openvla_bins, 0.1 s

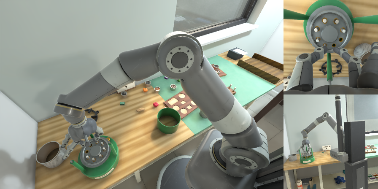R -259 236 654, -2 70 71, -89 32 -34, 17, tips 0 -22 176, 30 122 159, 0 19 178, -30 122 159. Camera 767, -4 -69 -72

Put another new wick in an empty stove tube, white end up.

128 123 123 128 128 128 27 128 128 128 128 128 128 128 128 128 128 128 128
